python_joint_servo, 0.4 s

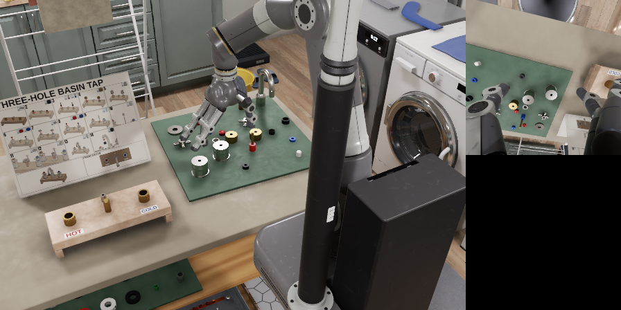R joints 5 14 11 111 -21 65 -107, 531 45 217, -1 0 -100, -12 99 0, 135, tips 0 -81 176, 30 124 157, 0 77 178, -30 124 157. Torso joints 814. Base. Camera -552 558 1054, 71 -35 -61, -45 -89 -2
arm.servo_j([0.079, 0.243, 0.194, 1.940, -0.361, 1.138, -1.865])
arm.gripper.move(0.135)
arm.move_thumb(0.000, -0.081, 0.176)
arm.move_index(0.030, 0.124, 0.157)
arm.move_middle(0.000, 0.077, 0.178)
arm.move_ring(-0.030, 0.124, 0.157)
torso.move(0.814)
base.move(0.000, 0.000, 0.000)

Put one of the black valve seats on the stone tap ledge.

arm.servo_j([0.104, 0.309, 0.184, 1.949, -0.351, 1.041, -1.891])
arm.gripper.move(0.106)
arm.move_thumb(0.000, -0.069, 0.176)
arm.move_index(0.030, 0.125, 0.157)
arm.move_middle(0.000, 0.057, 0.178)
arm.move_ring(-0.030, 0.125, 0.157)
